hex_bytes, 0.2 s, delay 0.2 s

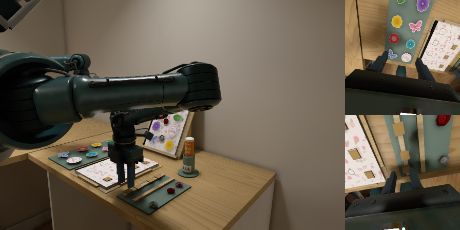R -136 379 711, 1 100 2, 78 1 -63, 33. L -363 237 1021, 0 100 0, 77 0 -63, 72. Base. Camera 419, 0 23 97, 100 -2 0

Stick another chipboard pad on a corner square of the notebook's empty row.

808809807800800800B24800800800800800800587800800800
